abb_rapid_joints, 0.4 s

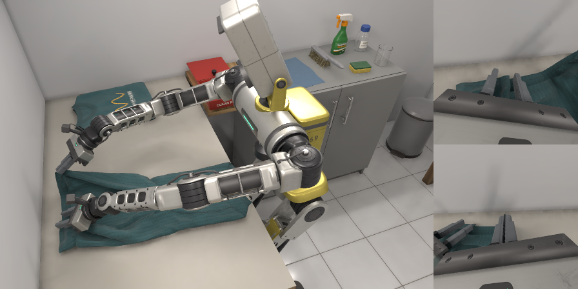R joints 59 29 -48 71 -142 50 21, 714 -199 895, 81 17 -56, 20 -98 0, 2. L joints 84 -7 -130 33 -122 10 68, 733 -41 824, 79 -36 -49, -42 -91 0, 33. Torso joints 330. Base. Camera 479 738 1748, -24 -69 -68, -94 34 -1
T_ROB_R: MoveAbsJ [59.1,28.7,-47.7,71.0,-142.3,49.6,21.2], vmax, fine, tool0;
T_ROB_R: g_MoveTo 1.9;
T_ROB_L: MoveAbsJ [84.2,-6.9,-130.1,33.0,-121.5,9.9,67.7], vmax, fine, tool0;
T_ROB_L: g_MoveTo 33.5;
Set_torso [330.3];
Set_base [0.0,0.0,0.0];

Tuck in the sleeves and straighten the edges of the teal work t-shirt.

T_ROB_R: MoveAbsJ [59.2,28.7,-47.7,70.9,-142.4,49.6,21.3], vmax, fine, tool0;
T_ROB_R: g_MoveTo 1.1;
T_ROB_L: MoveAbsJ [90.8,0.5,-122.9,48.7,-107.8,12.5,46.0], vmax, fine, tool0;
T_ROB_L: g_MoveTo 41.5;
Set_base [-0.2,0.0,0.0];
